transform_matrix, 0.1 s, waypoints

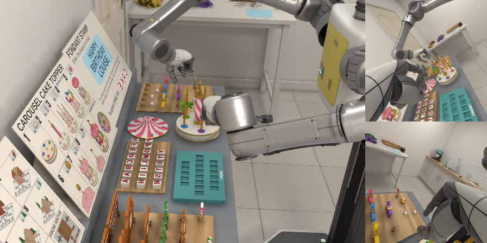R 599 -149 1077, -4 -29 -96, -74 -64 22, 12, tips 15 31 134, 16 71 136, 7 47 80, -11 43 71. L 489 300 1138, 9 -33 -94, -25 91 -34, 0, tips 27 -85 102, 31 -119 131, 5 -44 70, -10 -41 63. Base. Camera 559 1314 1768, 1 -86 -51, -100 -3 3
right matrix: 0.674 -0.738 -0.036 0.599 -0.714 -0.637 -0.290 -0.149 0.191 0.221 -0.956 1.077; gripper: 0.012; thumb: 0.015 0.031 0.134; index: 0.016 0.071 0.136; middle: 0.007 0.047 0.080; ring: -0.011 0.043 0.071
left matrix: -0.964 -0.248 0.090 0.489 -0.264 0.906 -0.330 0.300 0.000 -0.342 -0.940 1.138; gripper: 0.000; thumb: 0.027 -0.085 0.102; index: 0.031 -0.119 0.131; middle: 0.005 -0.044 0.070; ring: -0.010 -0.041 0.063
base: 0.000 0.000 0.000

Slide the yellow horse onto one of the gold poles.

right matrix: 0.963 -0.229 0.145 0.616 -0.185 -0.947 -0.264 -0.172 0.198 0.227 -0.954 1.060; middle: 0.007 0.047 0.079
left matrix: -0.964 -0.247 0.094 0.489 -0.264 0.905 -0.334 0.301 -0.002 -0.347 -0.938 1.137; index: 0.031 -0.118 0.131; middle: 0.006 -0.043 0.071; ring: -0.011 -0.040 0.063
base: -0.001 0.000 0.001
